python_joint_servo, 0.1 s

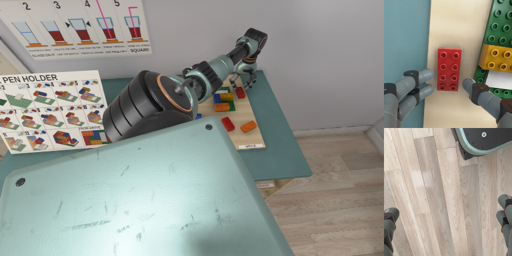R joints -27 19 100 17 -72 -67, 249 -332 608, 0 0 -100, 34 94 0, 126, tips 0 -75 146, 12 74 147, -12 74 147. L joints 39 42 47 32 -94 -37, 517 614 848, 0 0 -100, -98 17 0, 37, tips 0 28 145, 12 -26 147, -12 -27 147. Torso joints 702. Base. Head 71 55. Camera 75 69 1452, 19 53 -82, 94 -33 0
right.servo_j([-0.476, 0.326, 1.739, 0.305, -1.256, -1.163])
right.gripper.move(0.126)
right.move_thumb(0.000, -0.075, 0.146)
right.move_index(0.012, 0.074, 0.147)
right.move_middle(-0.012, 0.074, 0.147)
left.servo_j([0.680, 0.739, 0.825, 0.552, -1.642, -0.650])
left.gripper.move(0.037)
left.move_thumb(0.000, 0.028, 0.145)
left.move_index(0.012, -0.026, 0.147)
left.move_middle(-0.012, -0.027, 0.147)
torso.move(0.702)
base.move(0.000, 0.000, 0.000)
head.move(1.235, 0.968)

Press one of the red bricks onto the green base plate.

left.servo_j([0.685, 0.725, 0.781, 0.537, -1.601, -0.665])
left.gripper.move(0.028)
left.move_thumb(0.000, 0.023, 0.145)
left.move_index(0.012, -0.022, 0.147)
left.move_middle(-0.012, -0.022, 0.147)
